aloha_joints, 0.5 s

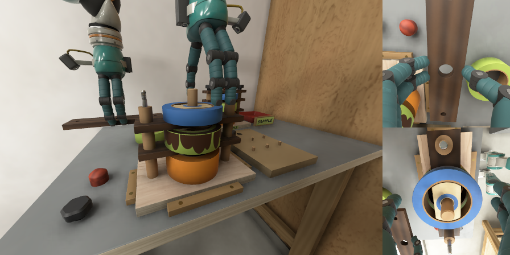R joints 116 72 -78 121 -73 87 79, 407 -162 998, 0 -1 -100, -100 8 0, 124, tips 0 -71 146, 12 70 147, -12 70 147. L joints 121 33 -93 73 -72 80 58, 543 -5 937, 0 1 -100, 100 -8 0, 42, tips 0 29 144, 12 -29 146, -12 -30 146. Torso joints 432. Base. Head -25 18. Camera 188 -38 1011, 86 -39 -32, -42 -91 0
[2.112, 0.571, -1.617, 1.267, -1.249, 1.398, 1.013, 0.33, 0.000, 0.029, 0.144, 0.012, -0.029, 0.146, -0.012, -0.030, 0.146, 2.029, 1.252, -1.369, 2.109, -1.268, 1.527, 1.372, 0.98, 0.000, -0.071, 0.146, 0.012, 0.070, 0.147, -0.012, 0.070, 0.147, 0.432, 0.000, 0.000, 0.000, -0.428, 0.323]

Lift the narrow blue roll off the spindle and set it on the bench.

[1.991, 0.526, -1.707, 1.230, -1.319, 1.246, 0.989, 0.21, 0.000, 0.001, 0.133, 0.012, -0.005, 0.139, -0.012, -0.006, 0.139, 2.024, 1.183, -1.421, 2.116, -1.319, 1.463, 1.433, 0.98, 0.000, -0.071, 0.146, 0.012, 0.070, 0.147, -0.012, 0.070, 0.147, 0.431, 0.000, 0.000, 0.000, -0.429, 0.323]
